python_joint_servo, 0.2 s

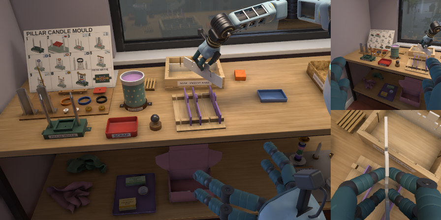R joints 69 71 -79 112 -130 82 -5, 513 -379 170, 39 -33 -86, -64 -77 1, 0, tips 19 -5 130, 19 9 130, -19 8 130, -19 -6 130. L joints -28 19 67 129 124 -86 36, 315 358 349, 70 -71 -7, -72 -70 -3, 112, tips 19 66 131, 19 -66 131, -19 -66 131, -19 66 131. Torso joints 740. Base. Camera 319 673 677, 27 -78 -57, -95 -30 -5
right.servo_j([1.210, 1.231, -1.373, 1.961, -2.273, 1.426, -0.084])
right.gripper.move(0.000)
right.move_thumb(0.019, -0.005, 0.130)
right.move_index(0.019, 0.009, 0.130)
right.move_middle(-0.019, 0.008, 0.130)
right.move_ring(-0.019, -0.006, 0.130)
left.servo_j([-0.484, 0.330, 1.172, 2.257, 2.160, -1.495, 0.623])
left.gripper.move(0.112)
left.move_thumb(0.019, 0.066, 0.131)
left.move_index(0.019, -0.066, 0.131)
left.move_middle(-0.019, -0.066, 0.131)
left.move_ring(-0.019, 0.066, 0.131)
torso.move(0.740)
base.move(0.000, 0.000, 0.000)

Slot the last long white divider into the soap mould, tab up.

right.servo_j([1.200, 1.343, -1.364, 1.897, -2.205, 1.190, -0.417])
right.move_thumb(0.019, 0.022, 0.112)
right.move_index(0.019, -0.032, 0.098)
right.move_middle(-0.019, -0.030, 0.099)
right.move_ring(-0.019, 0.032, 0.098)
